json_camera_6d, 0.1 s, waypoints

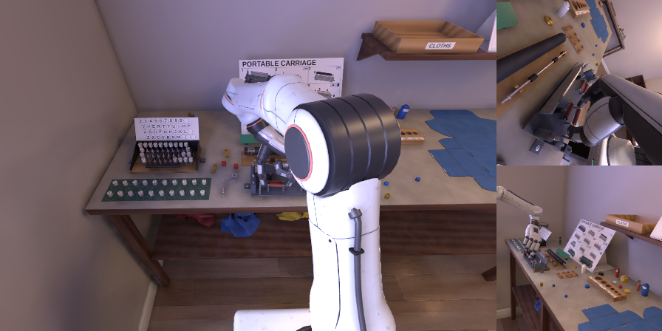R 90 53 760, -8 92 39, 99 6 8, 33, tips 21 29 177, 21 105 178, 9 62 101, -14 58 90, -31 56 81. Base. Camera 628, 0 -71 -71
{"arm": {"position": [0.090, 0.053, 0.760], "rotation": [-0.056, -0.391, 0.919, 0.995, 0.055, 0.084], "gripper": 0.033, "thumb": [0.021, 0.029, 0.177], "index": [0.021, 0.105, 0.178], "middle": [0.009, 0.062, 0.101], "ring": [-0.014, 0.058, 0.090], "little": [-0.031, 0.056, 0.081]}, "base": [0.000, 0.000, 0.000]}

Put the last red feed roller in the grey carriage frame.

{"arm": {"position": [0.092, 0.056, 0.763], "rotation": [-0.071, -0.402, 0.913, 0.990, 0.085, 0.114], "gripper": 0.018, "thumb": [0.022, 0.031, 0.177], "index": [0.021, 0.104, 0.178], "middle": [0.009, 0.062, 0.101], "ring": [-0.014, 0.058, 0.090], "little": [-0.030, 0.056, 0.081]}, "base": [0.000, 0.000, 0.000]}
